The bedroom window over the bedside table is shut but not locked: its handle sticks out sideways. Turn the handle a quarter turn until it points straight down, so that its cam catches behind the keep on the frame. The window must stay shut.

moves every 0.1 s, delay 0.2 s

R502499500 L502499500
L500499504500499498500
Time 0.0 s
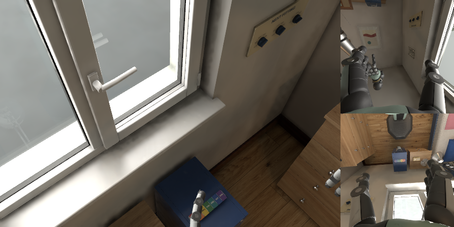C558 R603656315500600499423499437126t500425645i523574647m500574647r477574647e680629322 L536683296559507581420488559126t500576645i523426647m500426647r477426647e505741195

L497499510500497495500
L493500517500494491500
L490501523500492488500
L488500526501491486500
L487500527501491484500
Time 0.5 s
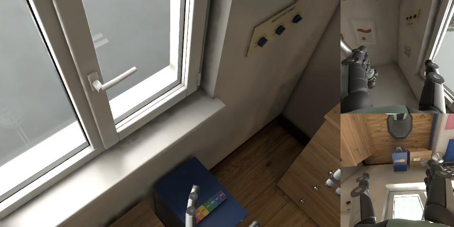C558 R603656315500600499423500437126t500425645i523574647m500574647r477574647e680629322 L533683301554501584416497554126t500576645i523426647m500426647r477426647e506743197

L487501527501491484500
L488500527501490484500
R503500499 L488500526501490484500
L488501526501490484500
L488501526501490484500
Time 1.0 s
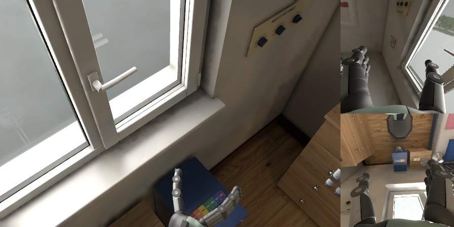C558 R603656315500600499423500437126t500425645i523574647m500574647r477574647e680629322 L524683316537485592411522540126t500576645i523426647m500426647r477426647e509753206

L488501525501490484500
L488501524502490484500
L488501524502490484500e513516526
L489501523501491484500e513514527
L489500523501491484500
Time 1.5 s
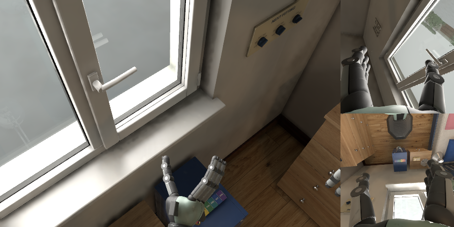C558 R603656315500600499423500437126t500425645i523574647m500574647r477574647e680629322 L516684330514474596416549525126t500576645i523426647m500426647r477426647e514762217

L489500523501490485500
L488501522501490485500
L488501522501490484500
L489501522501491483500
L489500521501491484500
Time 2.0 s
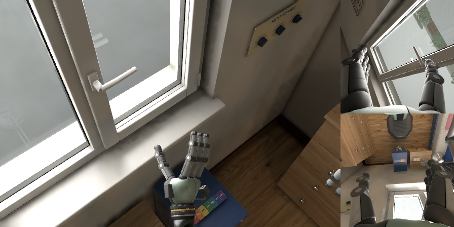C558 R603656315500600499423500437126t500425645i523574647m500574647r477574647e680629322 L507685343489472595431572513126t500576645i523426647m500426647r477426647e521768231

L488500521501490484500
L489500521501490484500
L489500520501490484500
L489500519501491484500
L490499519500491484500
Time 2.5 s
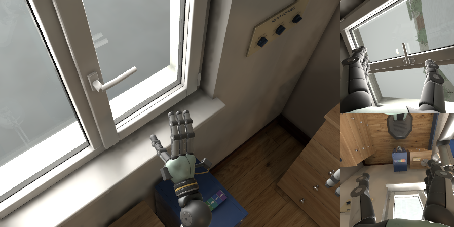C558 R603656315500600499423500437126t500425645i523574647m500574647r477574647e680629322 L500685355464478591456590505126t500576645i523426647m500426647r477426647e529770247

L490499519500490484500
L489500518500490484500
L490500516500491485500
L491499514501492487500
L494499510501493490500
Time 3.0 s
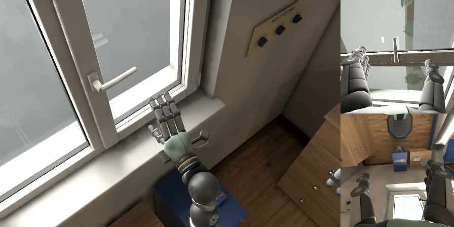C558 R604656315500600499423499437126t500425645i523574647m500574647r477574647e680629322 L493686366445492583485599500126t500576645i523426647m500426647r477426647e534764262

L496500506500495493500
L497499503500497496500
hold
hold
hold
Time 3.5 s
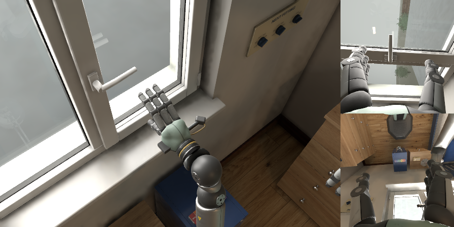C558 R604656315500600499423499437126t500425645i523574647m500574647r477574647e680629322 L490687371437500578500600500126t500576645i523426647m500426647r477426647e532756268

hold
hold
L502498498
hold
hold
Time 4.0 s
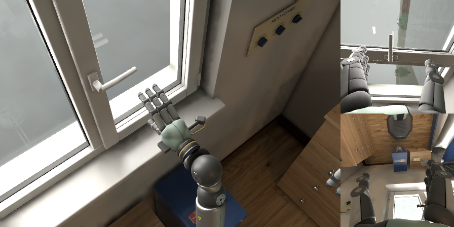C558 R604656315500600499423499437126t500425645i523574647m500574647r477574647e680629322 L490687371437500578500600500126t500576645i523426647m500426647r477426647e532756268

L499499501
L491500511
L482502523
L476503532
L473503536
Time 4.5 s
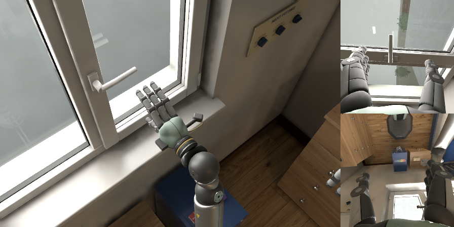C558 R604656315500600499423499437126t500425645i523574647m500574647r477574647e680629322 L487687374437500577500600500126t500576645i523426647m500426647r477426647e532755269

L474503535
L476503530
L482505523
L486507517
L491510510
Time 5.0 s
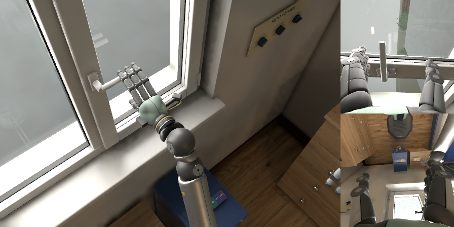C558 R604656315500600499423499437126t500425645i523574647m500574647r477574647e680629322 L472689393437500577500600500126t500576645i523426647m500426647r477426647e534744278

L495513503499500501500
L494517498495500506500
L492516494491500512500
L489521492488500514500
L487524491487500514500i500509504m500505502r500503501
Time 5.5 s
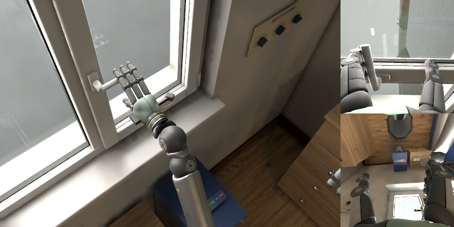C558 R604656315500600499423499437126t500425645i523574647m500574647r477574647e680629322 L468694397437499577493600496126t500576645i523421644m500423645r477424646e534741279

L486524491487500514500i500511505m500508503r500504502
L484522490487500514500i500513506m500509504r500506503
L483520488487500514500i500515506m500510505
L482518487487500515500i500516506m500512505r500508503
L481517486487499514500i500517506m500512505r500509503
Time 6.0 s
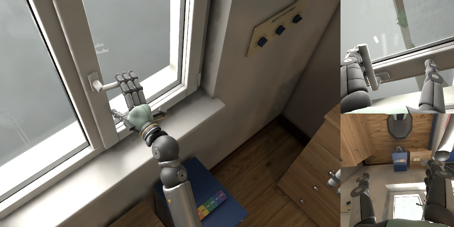C558 R604656315500600499423499437126t500425645i523574647m500574647r477574647e680629322 L463701393437499578467591475126t500576645i523419643m500420644r477421645e527743272

L479516485486499514500i500516506m500513505r500509503
L478514484487499514500i500515506r500508503
L477512483487499514500i500515506m500512504r500508503
L476510483487499514500i500515505m500512504
L475508482487499514500i500514505r500508503
